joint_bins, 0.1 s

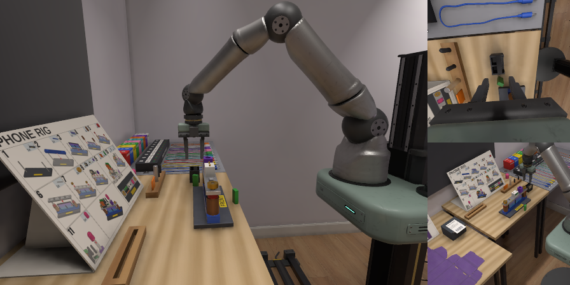R joints -3 38 -35 96 26 54 48, 543 -203 906, 0 1 -100, -100 0 0, 44. Torso joints 485. Base. Camera 548 654 1129, -9 -98 -20, -100 9 -1

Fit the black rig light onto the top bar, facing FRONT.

132 133 130 126 130 126 125 102 128 128 128 128
